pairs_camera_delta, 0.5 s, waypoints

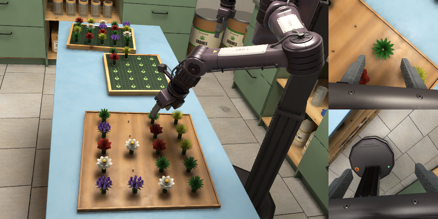R 268 -372 1593, -14 81 57, 42 -48 77, 110. L -13 2 1201, -42 52 74, 71 -33 63, 62. Base. Camera 780, 14 -81 -57

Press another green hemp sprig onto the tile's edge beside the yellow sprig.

R: position x=+0 y=+0 z=+0 rotation rx=+0.0 ry=+0.0 rz=+0.0 | L: position x=-20 y=+13 z=+28 | base forward=+0 left=+0 turn_left=+0.0
